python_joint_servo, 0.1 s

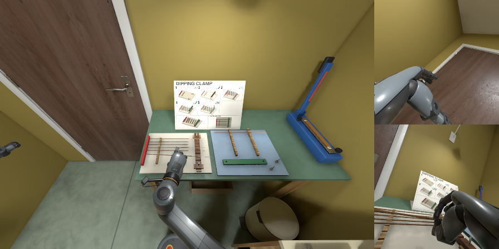R joints -9 -3 -54 88 -88 -65 111, 487 55 78, 69 5 -72, 66 -46 60, 0, tips 17 39 108, 24 51 109, 6 44 65, -13 41 58. L joints -64 18 43 139 -104 -12 -121, 340 483 393, 99 -10 10, -8 -97 -24, 96, tips 17 13 122, 29 -106 123, 6 -107 125, -18 -107 121. Torso joints 712. Base. Head 0 46. Camera 156 0 649, 69 0 -73, 0 -100 0
right.servo_j([-0.156, -0.050, -0.937, 1.541, -1.533, -1.132, 1.940])
right.gripper.move(0.000)
right.move_thumb(0.017, 0.039, 0.108)
right.move_index(0.024, 0.051, 0.109)
right.move_middle(0.006, 0.044, 0.065)
right.move_ring(-0.013, 0.041, 0.058)
left.servo_j([-1.110, 0.314, 0.745, 2.433, -1.809, -0.218, -2.113])
left.gripper.move(0.096)
left.move_thumb(0.017, 0.013, 0.122)
left.move_index(0.029, -0.106, 0.123)
left.move_middle(0.006, -0.107, 0.125)
left.move_ring(-0.018, -0.107, 0.121)
torso.move(0.712)
base.move(0.000, 0.000, 0.000)
head.move(0.001, 0.798)

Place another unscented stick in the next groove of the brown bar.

right.servo_j([-0.117, -0.081, -0.934, 1.564, -1.351, -1.159, 1.764])
right.move_thumb(0.018, 0.042, 0.106)
right.move_index(0.024, 0.048, 0.107)
left.servo_j([-1.107, 0.314, 0.747, 2.434, -1.807, -0.215, -2.116])
left.move_index(0.029, -0.106, 0.124)
